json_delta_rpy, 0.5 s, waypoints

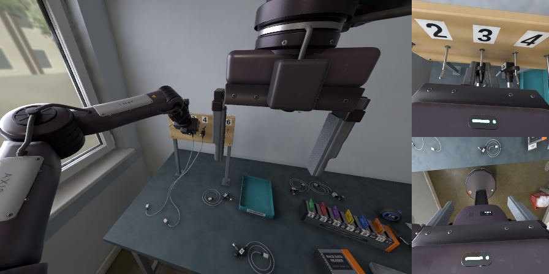R 307 -16 586, -1 -1 -100, 0 -100 1, 110. L 749 250 377, 68 -1 -73, -1 -100 0, 17. Base. Camera 144 24 697, 85 21 -48, 25 -97 0

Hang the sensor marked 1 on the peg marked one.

{"right": {"position": {"x": 0.3, "y": -0.9, "z": -0.1}}, "left": {"position": {"x": -20.7, "y": -0.8, "z": 2.1}, "rotation": {"roll": 0.6, "pitch": 17.0, "yaw": 0.0}, "grip": 0.00}}
